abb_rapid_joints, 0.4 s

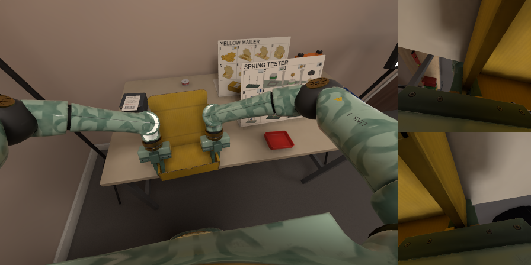R joints 85 20 -117 80 129 -85 76, 400 -123 18, -39 -3 -92, 7 -100 1, 9. L joints 90 19 -124 86 135 -76 80, 377 106 33, -42 -2 -91, 5 -100 0, 10. Torso joints 357. Base. Head -9 53. Camera 131 -11 585, 60 -9 -80, -15 -99 0
T_ROB_R: MoveAbsJ [84.8,19.8,-117.1,80.2,128.9,-84.6,76.5], vmax, fine, tool0;
T_ROB_R: g_MoveTo 9.0;
T_ROB_L: MoveAbsJ [90.4,18.6,-123.7,85.7,134.6,-76.4,80.5], vmax, fine, tool0;
T_ROB_L: g_MoveTo 9.8;
Set_torso [356.8];
Set_base [0.0,0.0,0.0];
Set_head [-8.6,52.8];

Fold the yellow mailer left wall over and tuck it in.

T_ROB_R: MoveAbsJ [83.5,18.0,-117.3,75.9,133.5,-88.2,75.0], vmax, fine, tool0;
T_ROB_R: g_MoveTo 0.0;
T_ROB_L: MoveAbsJ [88.5,17.8,-123.7,83.1,134.6,-76.8,78.8], vmax, fine, tool0;
T_ROB_L: g_MoveTo 8.5;
Set_torso [355.8];
